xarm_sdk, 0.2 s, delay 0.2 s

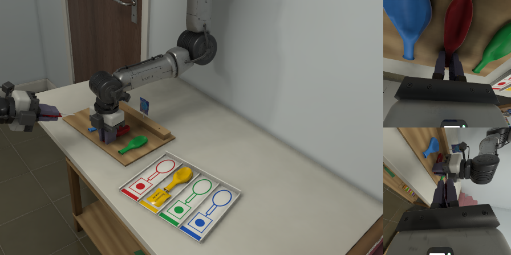R 33 -228 927, 9 94 -34, 3 34 94, 6. L 81 -88 821, 0 0 -100, 97 26 0, 13. Base. Camera 861 -503 1470, -59 58 -56, 64 76 11
right.set_servo_cartesian([32.6, -227.5, 926.6, 109.8, 0.3, 174.6])
right.set_gripper_position(53)
left.set_servo_cartesian([81.4, -88.2, 821.5, 180.0, -0.1, 104.8])
left.set_gripper_position(115)
base.move(0.0, 0.0, 0.0)

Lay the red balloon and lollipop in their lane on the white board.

right.set_servo_cartesian([32.6, -227.6, 926.7, 109.8, 0.2, 174.6])
right.set_gripper_position(0)
left.set_servo_cartesian([80.6, -88.9, 841.0, 180.0, 0.6, 104.3])
left.set_gripper_position(0)
